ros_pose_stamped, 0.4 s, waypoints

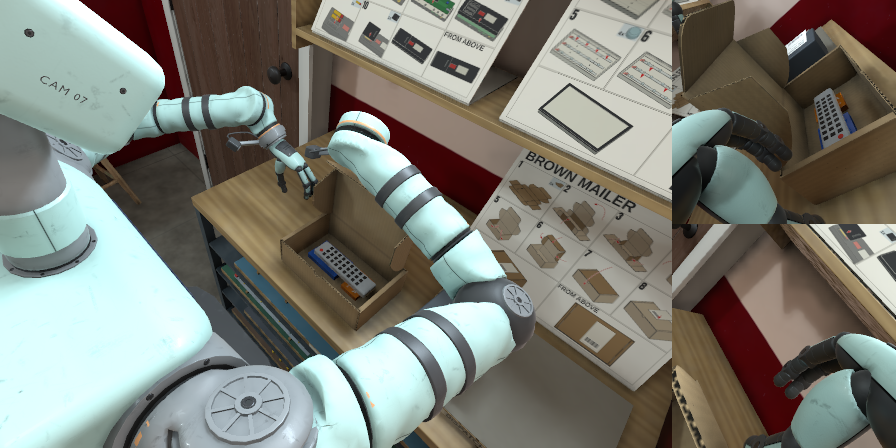R 529 51 1099, 30 16 -94, 83 44 34, 44, tips 13 10 104, 18 68 105, 3 67 105. L 454 173 972, -5 -23 -97, -28 94 -20, 49, tips 13 -8 104, 18 -70 105, 3 -71 105. Base. Camera 43 -311 1536, 52 45 -72, 71 -70 7
right_pose: {position: {x: 0.5294, y: 0.0509, z: 1.0990}, orientation: {x: 0.509, y: 0.843, z: 0.148, w: 0.090}}
right_gripper: {position: 0.0444}
right_thumb: {thumb_x: 0.0127, thumb_y: 0.0105, thumb_z: 0.1042}
right_index: {index_x: 0.0179, index_y: 0.0677, index_z: 0.1055}
right_middle: {middle_x: 0.0032, middle_y: 0.0674, middle_z: 0.1053}
left_pose: {position: {x: 0.4542, y: 0.1734, z: 0.9720}, orientation: {x: 0.137, y: -0.984, z: 0.109, w: 0.039}}
left_gripper: {position: 0.0495}
left_thumb: {thumb_x: 0.0126, thumb_y: -0.0084, thumb_z: 0.1041}
left_index: {index_x: 0.0175, index_y: -0.0703, index_z: 0.1049}
left_middle: {middle_x: 0.0035, middle_y: -0.0706, middle_z: 0.1050}
base: {forward: 0.0000, left: 0.0000, turn_left: 0.000}

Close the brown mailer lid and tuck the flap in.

right_pose: {position: {x: 0.4903, y: 0.0500, z: 1.0871}, orientation: {x: 0.508, y: 0.841, z: 0.160, w: 0.097}}
right_gripper: {position: 0.0443}
right_thumb: {thumb_x: 0.0127, thumb_y: 0.0104, thumb_z: 0.1041}
right_index: {index_x: 0.0176, index_y: 0.0685, index_z: 0.1050}
right_middle: {middle_x: 0.0032, middle_y: 0.0675, middle_z: 0.1054}
left_pose: {position: {x: 0.4927, y: 0.1626, z: 0.9648}, orientation: {x: 0.137, y: -0.984, z: 0.109, w: 0.039}}
left_gripper: {position: 0.0554}
left_thumb: {thumb_x: 0.0126, thumb_y: -0.0054, thumb_z: 0.1041}
left_index: {index_x: 0.0176, index_y: -0.0733, index_z: 0.1049}
left_middle: {middle_x: 0.0035, middle_y: -0.0736, middle_z: 0.1050}
